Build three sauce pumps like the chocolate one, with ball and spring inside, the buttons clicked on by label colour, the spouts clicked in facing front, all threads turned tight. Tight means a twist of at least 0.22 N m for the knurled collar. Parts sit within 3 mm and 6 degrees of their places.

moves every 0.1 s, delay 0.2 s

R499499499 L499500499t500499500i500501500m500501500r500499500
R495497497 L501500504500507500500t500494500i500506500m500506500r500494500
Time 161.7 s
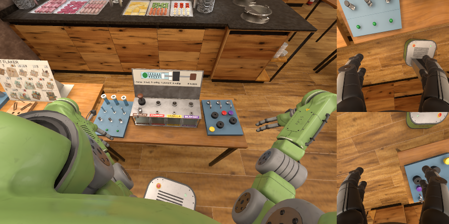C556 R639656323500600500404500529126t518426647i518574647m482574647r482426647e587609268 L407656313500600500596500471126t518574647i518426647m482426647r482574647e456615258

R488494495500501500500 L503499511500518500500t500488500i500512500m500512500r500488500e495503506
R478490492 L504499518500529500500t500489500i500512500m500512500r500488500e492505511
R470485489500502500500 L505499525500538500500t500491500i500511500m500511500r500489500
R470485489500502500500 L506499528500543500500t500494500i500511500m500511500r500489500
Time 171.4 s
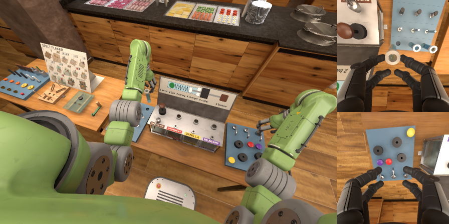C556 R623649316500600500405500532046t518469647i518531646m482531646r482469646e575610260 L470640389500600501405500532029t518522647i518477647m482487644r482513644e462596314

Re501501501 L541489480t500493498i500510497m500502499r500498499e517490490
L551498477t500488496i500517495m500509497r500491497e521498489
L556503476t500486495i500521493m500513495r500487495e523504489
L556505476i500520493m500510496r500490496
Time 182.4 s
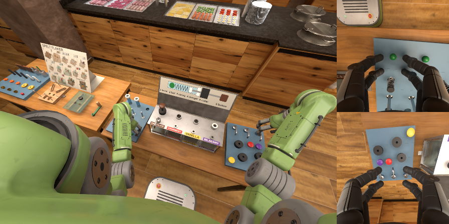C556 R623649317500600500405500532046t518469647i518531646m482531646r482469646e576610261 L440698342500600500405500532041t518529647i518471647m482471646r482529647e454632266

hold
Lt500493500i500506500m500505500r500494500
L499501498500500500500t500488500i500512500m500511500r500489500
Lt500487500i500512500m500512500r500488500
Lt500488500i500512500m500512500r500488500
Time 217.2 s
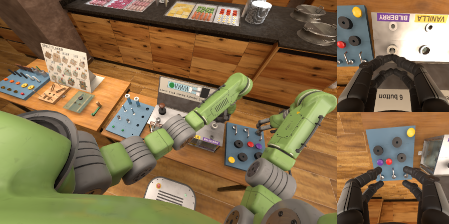C556 R623649317500600500405500532046t518469647i518531646m482531646r482469646e575610260 L568652342500600499405500532000t518507646i518491646m482494646r482509646e506605297

L441492516
L436493519i500496500
L436494521
L437494521
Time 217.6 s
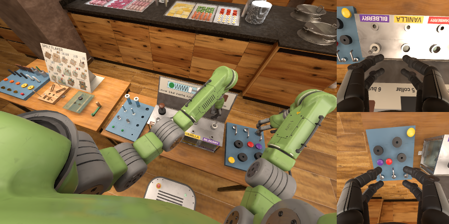C556 R623649317500600500405500532046t518469647i518531646m482531646r482469646e575610260 L548648349501600500405501532043t518530646i518471646m482471647r482529647e492608297

L437494521
L436494521
L436494521
L436495520
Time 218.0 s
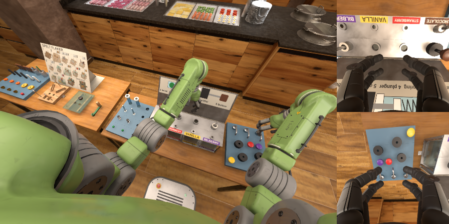C556 R623649317500600500405500532046t518469647i518531646m482531646r482469646e575610260 L521646358501600500405501532043t518530646i518470646m482470647r482530647e478608297

L436496521
L437502521
L438509521
L443519523
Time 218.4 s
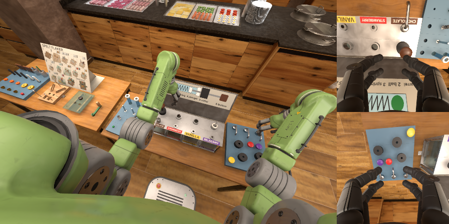C556 R623649317500600500405500532046t518469647i518531646m482531646r482469646e575610260 L493644368501600500405501532043t518530646i518470646m482470647r482530647e468606299

L447525528
L451528533
L454529536
L455529537
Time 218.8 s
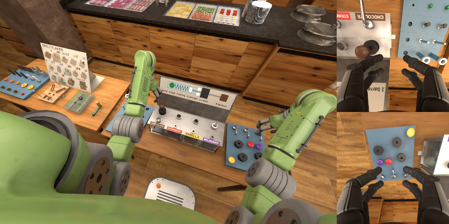C556 R623649317500600500405500532046t518469647i518531646m482531646r482469646e575610260 L469653379500600499405501533043t518530646i518470646m482470647r482530647e460610307

L457527536
L463523530
L472517522
L484509513
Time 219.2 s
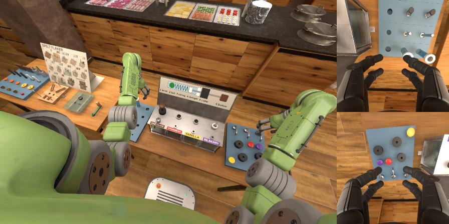C556 R623649316500600500405500532046t518469647i518531646m482531646r482469646e575610260 L450666395500600498405501532043t518530646i518470646m482470647r482530647e452608320

L493504506
L498501502
hold
hold
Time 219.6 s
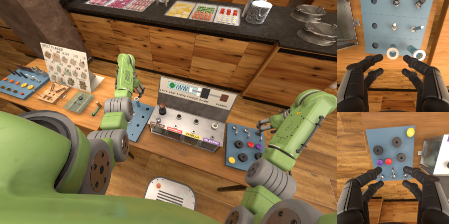C556 R623649316500600500405500532046t518469647i518531646m482531646r482469646e576610260 L443670400500600499405500532043t518530646i518470646m482470647r482530647e450607324

hold
hold
Le501486500
Le500485500
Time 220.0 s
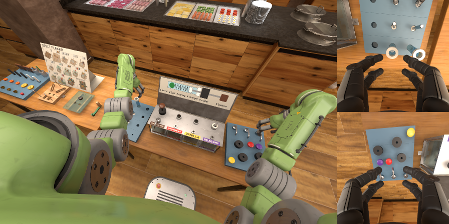C556 R623649316500600500405500532046t518469647i518531646m482531646r482469646e576610260 L443670401500600500405500532043t518530646i518470646m482470647r482530647e450607324

L500499498
L500503498
L501510498
L501515499
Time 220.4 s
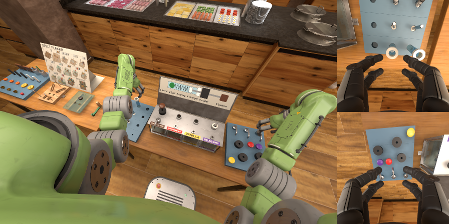C556 R623649316500600500405500532046t518469647i518531646m482531646r482469646e575610260 L443671401500600500405500532043t518530646i518470646m482470647r482530647e450605324

L501516499
L501514499
L500508499
L500503499
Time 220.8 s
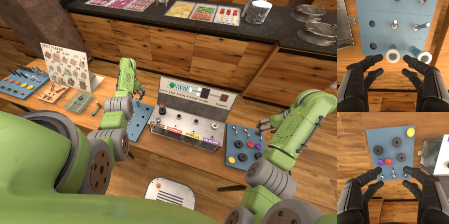C556 R623649316500600500405500532046t518469647i518531646m482531646r482469646e576610260 L444678401500600499405500532043t518530646i518470646m482470647r482530647e450607324

hold
L500499498
hold
hold
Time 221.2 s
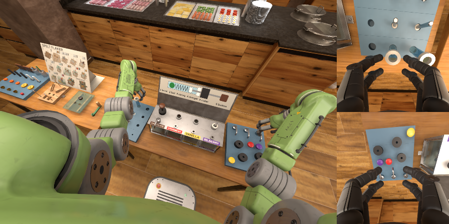C556 R623649316500600500405500532046t518469647i518531646m482531646r482469646e576610260 L444679401500600500405500532043t518530646i518470646m482470647r482530647e450607324

hold
hold
L501499498
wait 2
L500499499
hold
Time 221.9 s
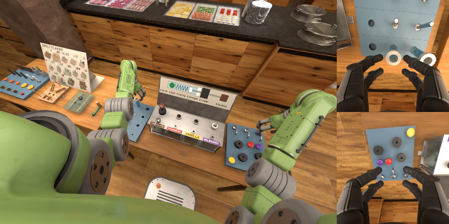C556 R623649316500600500405500532046t518469647i518531646m482531646r482469646e576610260 L444679401500600500405500532043t518530646i518470646m482470647r482530647e450607324

Lt500497500i500502500m500503500r500497500
L499499499t500492500i500508500m500508500r500495500
Lt500495500i500509500m500505500r500495500
L499499499t500495500i500504500m500505500r500495500
Lt500499500m500505500r500495500
Lm500501500r500498500
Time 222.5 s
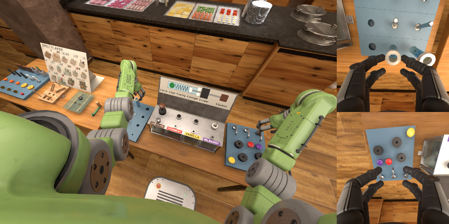C556 R623649316500600500405500532046t518469647i518531646m482531646r482469646e576610260 L444679401500600500405500532032t518524647i518477647m482476647r482525647e450607324

Lt500496499i500509498m500506498r500494498
Lt500493498i500513497m500509497r500491497
Lt500494498i500510497m500507498r500493498
Lt500492498i500510498m500505499r500495499
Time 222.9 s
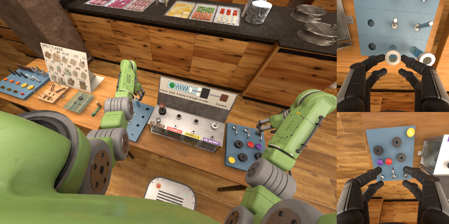C556 R623649316500600500405500532046t518469647i518531646m482531646r482469646e576610260 L444679401500600500405500532029t518524647i518478646m482482645r482519645e450607324

L500497499
Re501501501 L500489499i500510497m500502499r500498499e500493501
L502479498i500512496m500502499
L510472493r500498499
